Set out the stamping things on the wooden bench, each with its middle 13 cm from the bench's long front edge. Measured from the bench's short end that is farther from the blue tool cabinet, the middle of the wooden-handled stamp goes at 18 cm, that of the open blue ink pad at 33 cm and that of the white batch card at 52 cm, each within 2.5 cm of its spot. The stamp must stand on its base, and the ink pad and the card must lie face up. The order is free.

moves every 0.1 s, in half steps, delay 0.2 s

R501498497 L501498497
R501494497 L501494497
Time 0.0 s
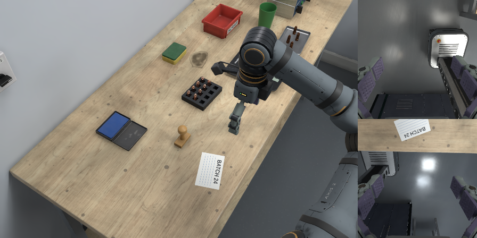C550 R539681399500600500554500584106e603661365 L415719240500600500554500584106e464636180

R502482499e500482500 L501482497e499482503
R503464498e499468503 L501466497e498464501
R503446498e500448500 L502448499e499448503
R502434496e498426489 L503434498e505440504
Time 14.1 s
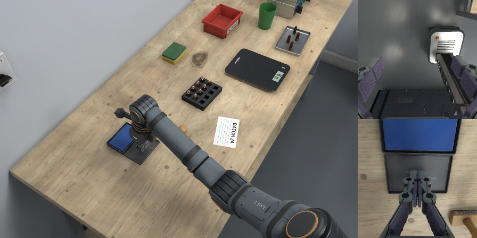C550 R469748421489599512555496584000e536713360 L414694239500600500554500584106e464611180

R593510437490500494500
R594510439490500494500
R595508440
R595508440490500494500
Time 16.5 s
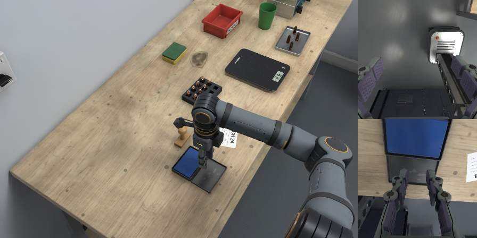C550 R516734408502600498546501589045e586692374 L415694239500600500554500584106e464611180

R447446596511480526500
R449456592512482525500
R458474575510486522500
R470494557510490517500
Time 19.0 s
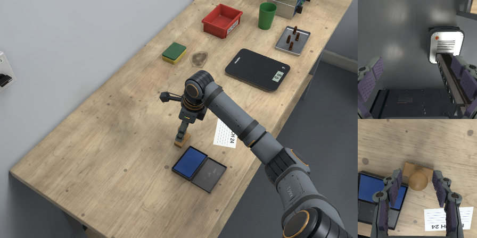C550 R500738433479598505530502595046e567703373 L415694240500600500554500584106e464611180

hold
hold
hold
hold
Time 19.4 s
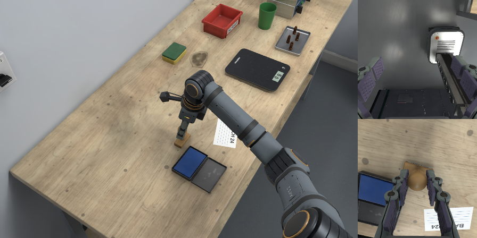C550 R500738433479598505530502595029e567703373 L415694240500600500554500584106e464611180

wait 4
R501476497
R500452493
R499424478501494497500
R498414453500488493500
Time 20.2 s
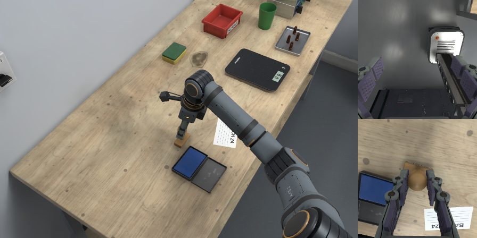C550 R500735433479598505530501595028e566702374 L415694240500600500554500584106e464611180

R492432419500482493500
R490460390500482496500
R488490373498480497500
R488504368496480498500
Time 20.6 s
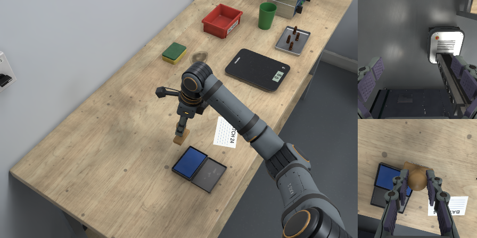C550 R498724422482598505522499597028e569700374 L414694240500600500554500584106e464611180

R487510366496480500500
R487512366494480501500
R489514365495480503500
R489516365496480505500
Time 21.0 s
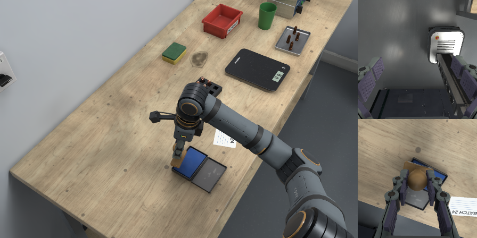C550 R496725402482598503513499599028e574702372 L415694240500600500554500584106e464611180

R489520370497480506500
R489528381497482506500
R492544419498486504500
R497556455
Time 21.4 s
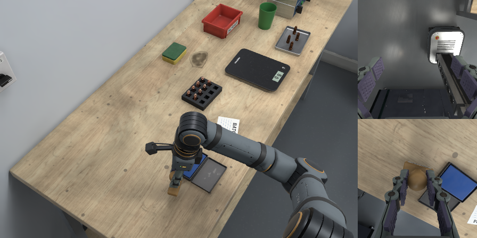C550 R494728380479598500501500600028e577707368 L415694240500600500554500584106e464611180

R500552484
R502540496
R504522500
hold
